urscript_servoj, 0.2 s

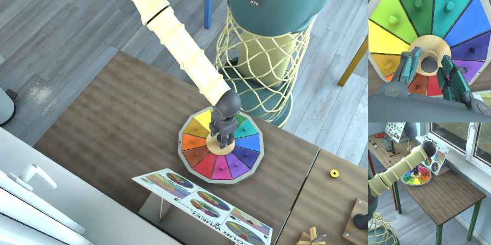R joints 113 7 53 101 -70 -55 106, 665 131 873, 0 0 -100, 46 89 0, 47. Torso joints 639. Camera 1171 335 1977, -39 -28 -88, -53 85 -4
servoj([1.9718, 0.1227, 0.9286, 1.7549, -1.2150, -0.9571, 1.8588])
rq_move(149)
set_torso([0.639])

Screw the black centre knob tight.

servoj([1.9327, 0.1506, 0.9769, 1.7539, -1.2633, -1.0079, 1.4164])
